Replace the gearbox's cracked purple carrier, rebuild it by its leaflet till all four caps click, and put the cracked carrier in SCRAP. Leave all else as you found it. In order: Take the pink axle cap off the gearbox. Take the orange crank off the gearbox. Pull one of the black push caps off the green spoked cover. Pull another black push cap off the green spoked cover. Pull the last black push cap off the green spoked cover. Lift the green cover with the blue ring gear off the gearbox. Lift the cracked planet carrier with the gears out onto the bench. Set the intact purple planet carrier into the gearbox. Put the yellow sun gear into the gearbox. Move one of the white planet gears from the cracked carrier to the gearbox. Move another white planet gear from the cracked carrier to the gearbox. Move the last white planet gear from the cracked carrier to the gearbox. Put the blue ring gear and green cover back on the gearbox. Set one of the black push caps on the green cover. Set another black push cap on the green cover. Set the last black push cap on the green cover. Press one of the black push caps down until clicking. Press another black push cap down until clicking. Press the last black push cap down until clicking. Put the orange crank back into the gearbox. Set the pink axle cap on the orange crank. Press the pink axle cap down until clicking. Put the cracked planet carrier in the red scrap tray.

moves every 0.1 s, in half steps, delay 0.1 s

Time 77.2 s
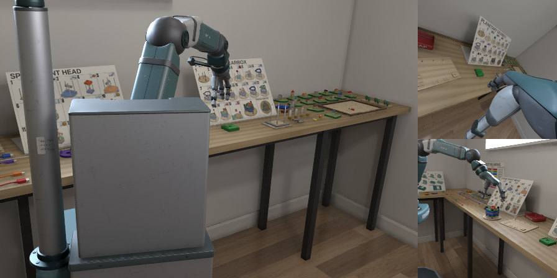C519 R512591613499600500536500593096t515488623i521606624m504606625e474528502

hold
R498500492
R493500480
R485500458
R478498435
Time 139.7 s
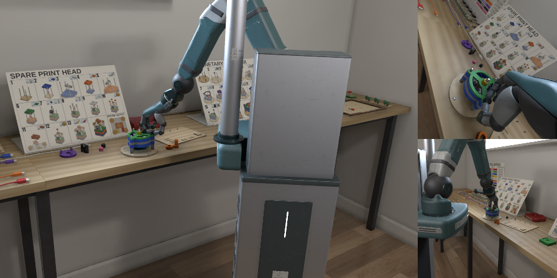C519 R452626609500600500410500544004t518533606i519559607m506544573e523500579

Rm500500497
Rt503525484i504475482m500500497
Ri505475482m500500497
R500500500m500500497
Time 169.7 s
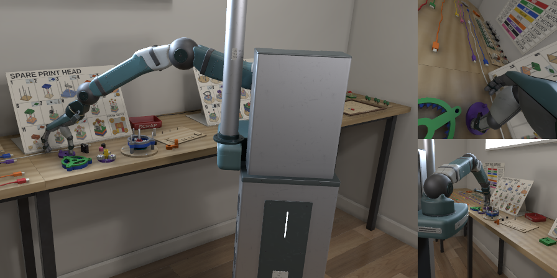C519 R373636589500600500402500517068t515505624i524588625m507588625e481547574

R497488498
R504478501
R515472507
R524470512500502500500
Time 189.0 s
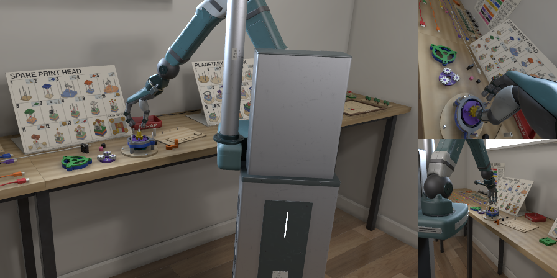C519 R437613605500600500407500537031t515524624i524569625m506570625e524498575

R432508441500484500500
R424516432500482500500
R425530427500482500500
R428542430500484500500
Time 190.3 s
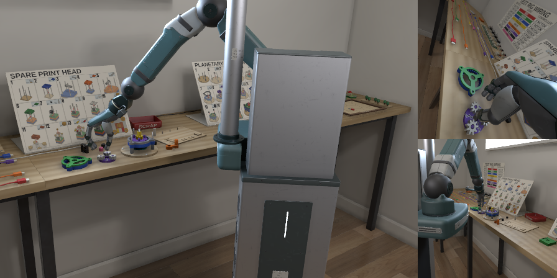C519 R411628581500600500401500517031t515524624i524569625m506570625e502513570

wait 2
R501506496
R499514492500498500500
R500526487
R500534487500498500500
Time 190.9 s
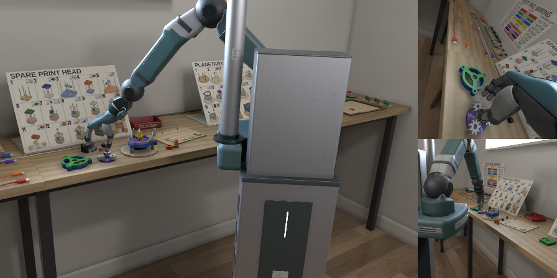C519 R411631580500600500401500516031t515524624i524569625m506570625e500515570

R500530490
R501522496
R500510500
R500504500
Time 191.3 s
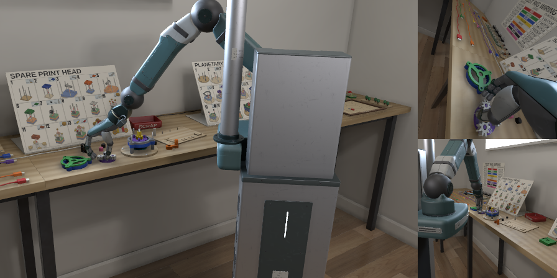C519 R411636579500600500401500515031t515524624i524569625m506570625e498517570

hold
hold
Rt500505500i500495500m500495500
hold
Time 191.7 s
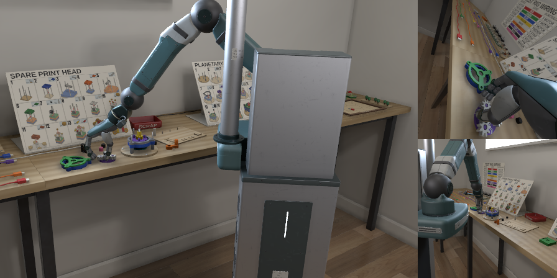C519 R411636579500600500401500515029t515525624i524568626m506569625e498517570

Rt500505500i500494500m500495500
Rt500504500i500495500m500495500
Rt500504500i500496500m500495500
Rt500504500m500499500
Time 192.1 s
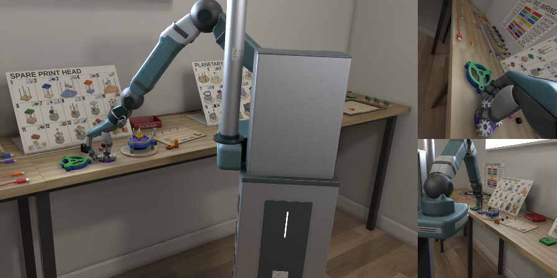C519 R411636579500600500401500515019t515529625i524561626m506564626e498517569

Rt500502499m500498499
Rt501506498i499497499m500496498
Rt501507498m500495498
Rt501507498i499497499m500494498
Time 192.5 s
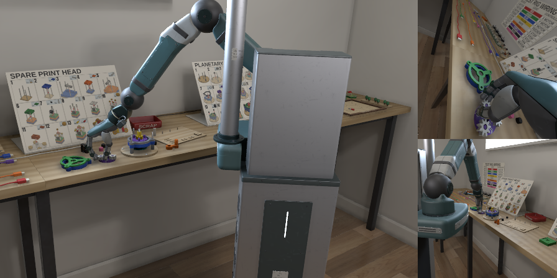C519 R411636579500600500401500515016t516531624i523559625m506564626e498517570

Ri500498499
Rt500506499
hold
hold
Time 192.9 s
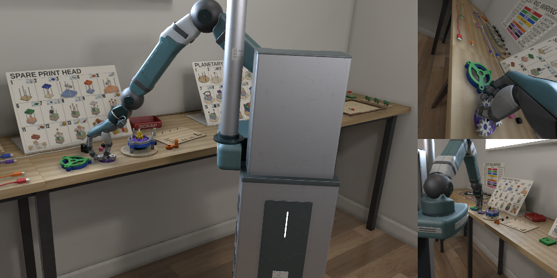C519 R411636579500600500401500515015t516531624i524558624m507563626e498517570

R500494500
R500490500
R500484500
R502480501
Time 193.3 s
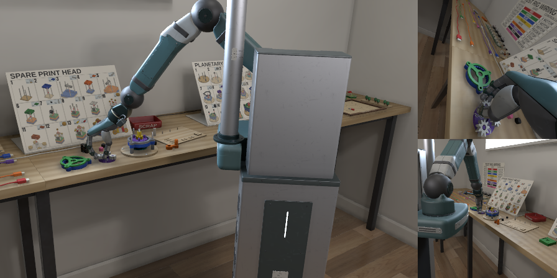C519 R411634579500600500401500515015t516531624i524558624m507563626e499516569

R503468502
R508456506
R523444523500504500500t499507498
R540438540500510500500
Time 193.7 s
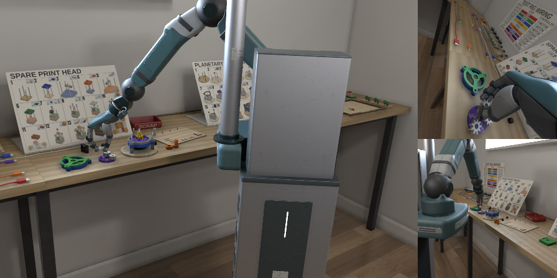C519 R413626581500600500401500516015t516531624i524558624m507563626e504511570

R554438554500512500500
R563442563500514500500
R569458570498518499500
R574472574500518497500
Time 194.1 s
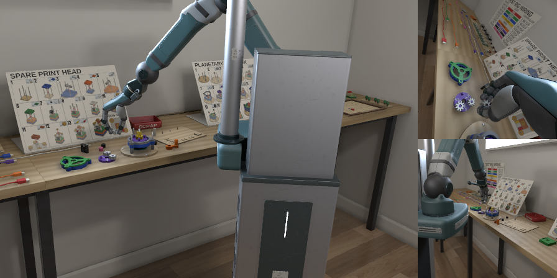C519 R426614593499600500404499527015t515531624i524558624m507563626e517501572

R576484578501520498500
R576490578500520500500
R568496569500518500500
R555502556501516498500
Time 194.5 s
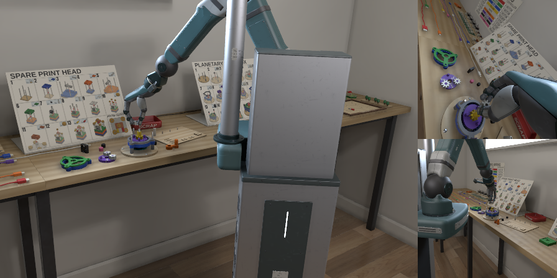C519 R441612608499600500409499540015t515531624i524558624m507563626e527497575

R534514537
R517522521501504498500
R507516508
hold
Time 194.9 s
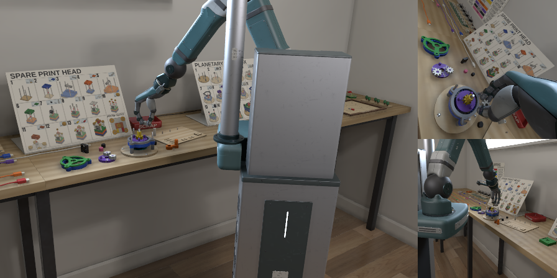C519 R446615613500600500410500544015t515531624i524558624m507563626e527497577

R502500501
hold
hold
hold
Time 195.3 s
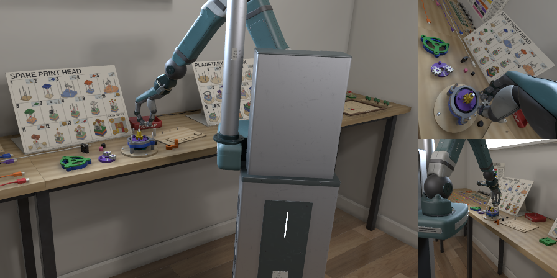C519 R446615613500600500410500544015t515531624i524558624m507563626e527497577

hold
R498488499
R498478496501498498500
R495478483504490498500t499506498i500500501m499494497
R491486473507482498500
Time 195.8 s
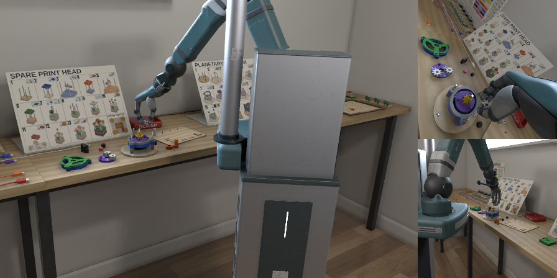C519 R445612612500600501410500543015t515531624i524558624m507563626e529496575

R486494463511476496500
R485498458514470496500i499498499m500494498
R485500455514470496500
R487506459512474497500
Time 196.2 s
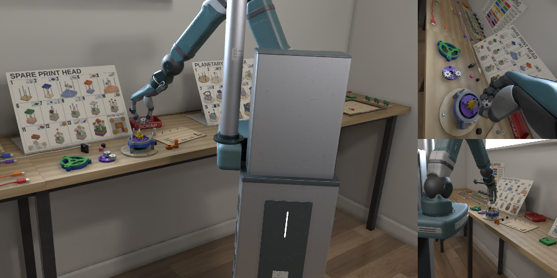C519 R443611605502600510403500525015t515531624i523557625m506563625e528496573

R489524468508480499500
R493544477506486499500
R496548486
R498542496
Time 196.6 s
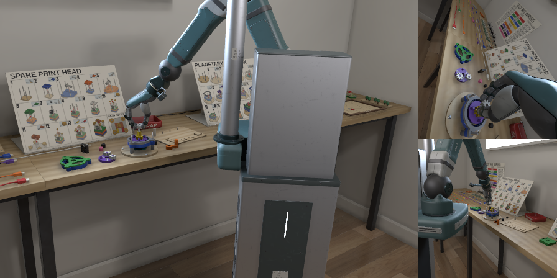C519 R441617599502599516401500512015t515531624i523557625m506563625e523498573

R500530500
R500522503
R500514503
R500512500i501502501
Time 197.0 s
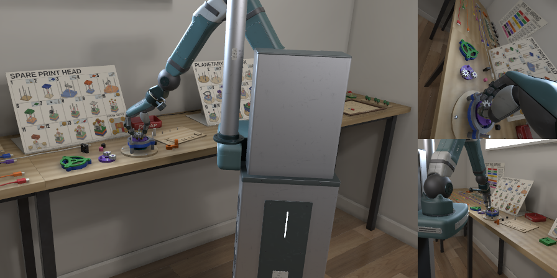C519 R441623600502599516401500512014t514530624i523555624m506562625e520500574

R500512500
R500512500
R500512500500500497500
R502512501498502496500
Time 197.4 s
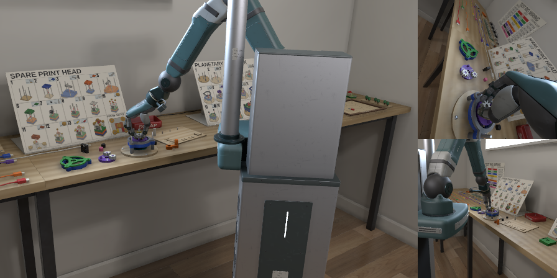C519 R441623600501599516401499513014t514530624i522554624m506562625e519501574

R502514501497502498500t500508498i501505501
R502514501497502498500
R502514501497502498500t502508499i501503501m500496499
R500514503497502498500
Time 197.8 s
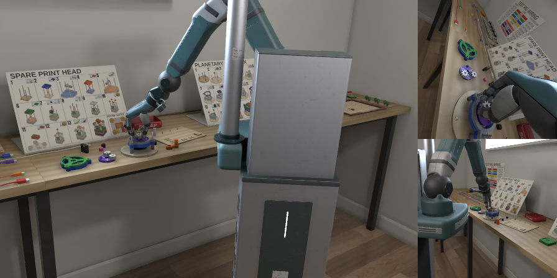C519 R440623600501599514401498515013t514530624i522553623m506562625e519501574

R500514503498502496500
R502514504498502496500
R503514502497504498500
R503514502497504498500
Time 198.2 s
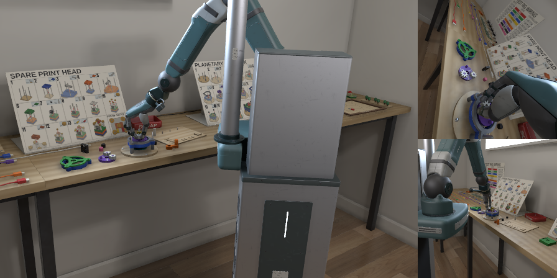C519 R440623600501599512402498517012t515531625i522552623m506563626e519501574

R502514504498504496500
R502514504498502496500t501506498i501506501m500496498
R502514504498504496500i501506502
R502514504497504498500i501507502
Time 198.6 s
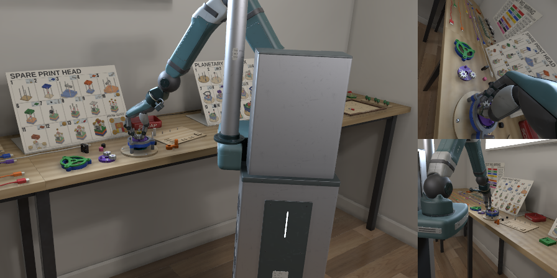C519 R440623599501599510402498520012t515531624i522551622m506563626e519501575

R502514504497504498500t501507498i501506502
R501514506m500495498
R502514507498504496500
R502516507497504498500
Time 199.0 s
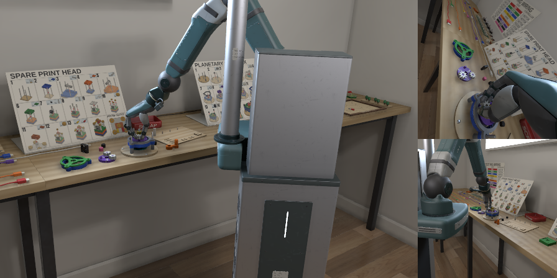C519 R440623599500600508403498523011t515531624i522551622m506563626e519501575

R502516507497504498500
R502516507497504498500
hold
R502516507498504496500
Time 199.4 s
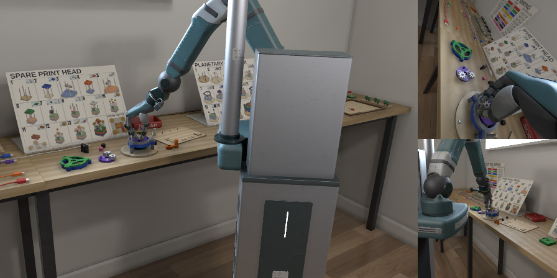C519 R440623599500600506403498526011t515531624i522551622m506563625e519501575

R499516507497504498500
R499516507497504498500
R501514506497504498500
hold
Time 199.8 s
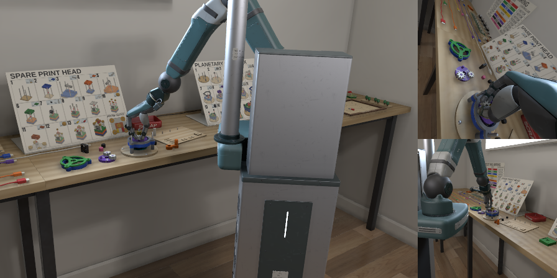C519 R440625600500600504404499529012t515531624i522552622m506563626e518502575

R500504503498502499500
R502502501497504500500
R502502501497504500500t500504499i500502501
R502502501497504500500t499503499m500494498
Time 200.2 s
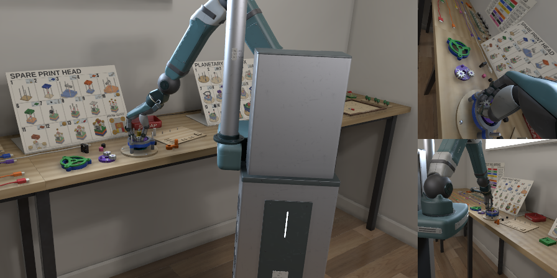C519 R440626600500600502405499531012t516532624i523554623m506564626e518502576

R502500501497504500500
R500500503497504500500i500501500
hold
hold
